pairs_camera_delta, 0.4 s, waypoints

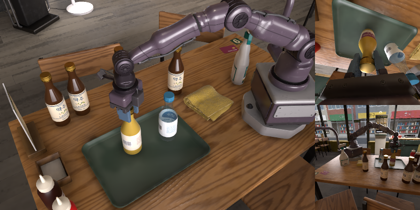R -86 23 799, 0 71 70, 47 -62 63, 32. Camera 763, 0 -71 -71

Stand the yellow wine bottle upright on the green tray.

position x=+0 y=+2 z=+2 rotation rx=+0.2 ry=+0.0 rz=+0.0 grip=+44
